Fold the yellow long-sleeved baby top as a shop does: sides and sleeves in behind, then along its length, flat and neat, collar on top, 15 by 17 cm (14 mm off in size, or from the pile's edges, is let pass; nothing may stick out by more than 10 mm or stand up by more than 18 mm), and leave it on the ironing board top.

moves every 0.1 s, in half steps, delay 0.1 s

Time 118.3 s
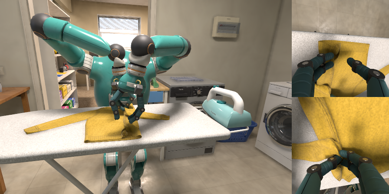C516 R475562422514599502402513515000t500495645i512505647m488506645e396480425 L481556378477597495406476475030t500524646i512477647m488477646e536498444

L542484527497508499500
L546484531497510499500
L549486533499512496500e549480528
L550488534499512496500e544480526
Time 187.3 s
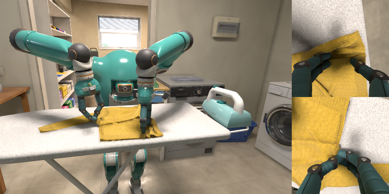C516 R449563395514599502418513444000t500497644i512502646m488505647e373494425 L499568387500600500491500400045t500531645i512470647m488470646e538490447

R515502494500498500500 L531500503500494500500
R516500496 L529500504500494500500
R516500496498498501500 L527502504500494500500
R516500496 L529500504500494500500
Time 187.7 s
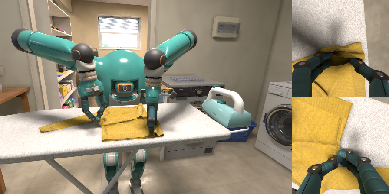C516 R452563394514599503419513443000t500497644i512502646m488505647e377494423 L505568388500600500495500400044t500531645i512470647m488470646e543489449

R516500496500498500500 L527500504500494500500
R513500495 L526500505
R513500495499498498500 L522500502500496500500
R512500498 L520500503502494499500
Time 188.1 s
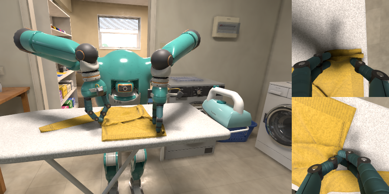C516 R455563393513599503419512442000t500497644i512502646m488505647e380495422 L510568389500600500499500400045t500531645i512470647m488470646e548489451

R510500498500498500500 L519500504
R509500496 L516500502500498500500
hold
hold
